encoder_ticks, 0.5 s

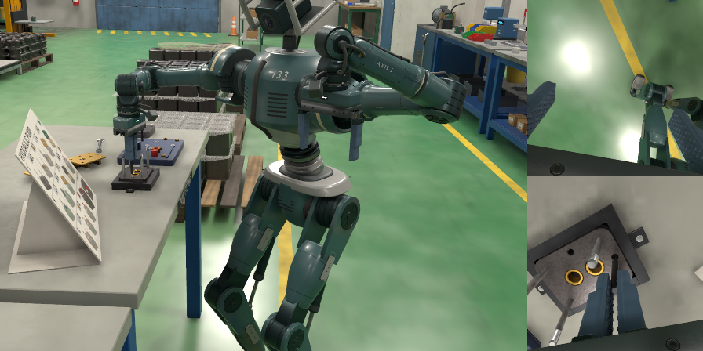R joints 67 70 -66 122 -95 96 -71, 374 -297 102, 0 0 -100, 86 52 0, 6. L joints 149 80 -121 104 106 -114 31, 351 438 294, 0 1 -100, 12 -99 -1, 110. Torso joints 394. Base. Camera 1214 1166 623, -65 -69 -33, -73 68 3
2814,2842,1298,3436,966,3144,1244,6,3745,2954,666,3228,3250,747,2404,110,394,0,0,2048

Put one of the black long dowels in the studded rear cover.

2797,2843,1291,3434,954,3124,1240,0,3745,2954,666,3228,3250,747,2404,110,394,0,0,2048
